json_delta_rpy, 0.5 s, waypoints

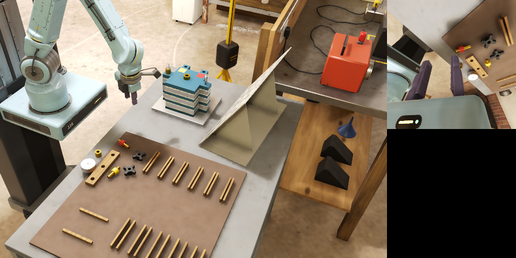R 450 3 169, 2 3 -100, 89 -45 0, 35. Base. Camera 1027 -869 962, -28 69 -66, 91 40 4

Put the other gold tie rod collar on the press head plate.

{"arm": {"position": {"x": -62.4, "y": -159.2, "z": -110.1}, "rotation": {"roll": -1.7, "pitch": 0.8, "yaw": -33.4}}, "base": {"forward": 0.0, "left": 0.1, "turn_left": 0.0}}
